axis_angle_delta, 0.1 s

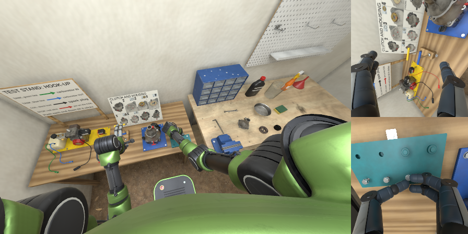R 485 -112 847, 0 0 -100, -2 100 0, 0, tips 0 -9 130, 12 9 132, -12 6 130. L 447 248 1147, 76 5 -64, -64 -5 -76, 126, tips 0 75 145, 12 -74 147, -12 -74 147. Base. Head -12 58. Camera 100 -13 1834, 52 -11 -85, -21 -98 0

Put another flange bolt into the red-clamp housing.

right position: 0.0 0.0 0.1; thumb: 0.0 0.3 -0.1; index: 0.0 -0.4 -0.2; middle: 0.0 0.0 0.0
base: 0.0 0.0 0.0
